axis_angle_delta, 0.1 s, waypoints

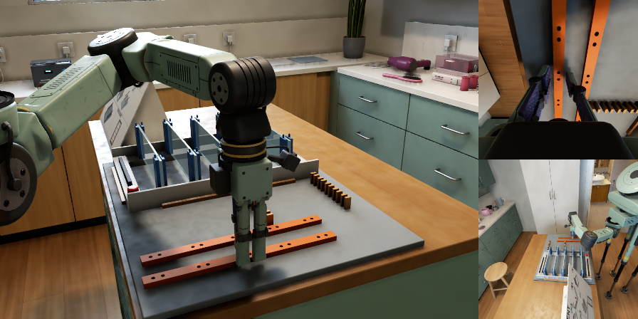R 522 -197 40, 0 0 -100, 34 94 0, 28. Base. Camera 149 -623 405, 60 71 -37, 75 -66 -3

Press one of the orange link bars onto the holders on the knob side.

position: 0.0 0.0 -0.8; rotation: -0.54 -0.77 0.32 0.1
base: -0.1 0.0 0.0
